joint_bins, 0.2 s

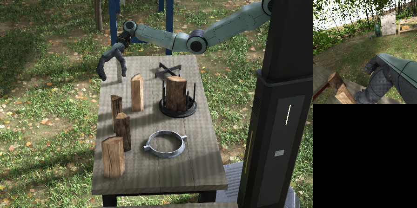R joints -61 48 53 57 -82 -9, 221 709 314, -77 1 -64, 1 100 -1, 72, tips 20 10 149, 27 101 150, 5 102 150, -17 102 146. Torso joints 667. Base. Camera -1510 975 1412, 78 -21 -59, -26 -96 0

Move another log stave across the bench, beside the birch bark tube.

128 127 127 128 129 126 161 128 128 128 128 128 128 128 128 128 128 128 128 115 128 128 128
